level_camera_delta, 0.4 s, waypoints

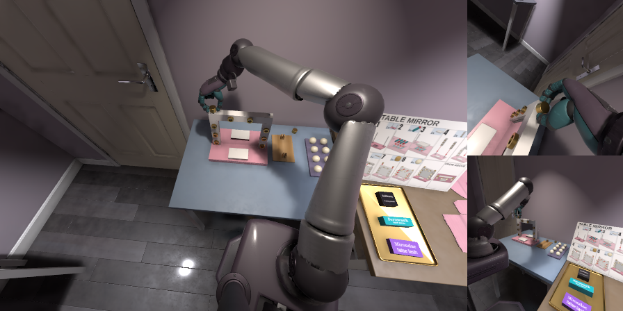R -85 482 527, 1 100 0, -100 1 5, 25, tips 15 27 124, 24 67 125, 7 67 125, -10 41 66, -22 39 60. Base. Camera 746, 0 85 53, 100 0 0

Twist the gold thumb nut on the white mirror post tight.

R499501498500580501496t500500500i500493500m500496500r500500499l500500500 B500500500
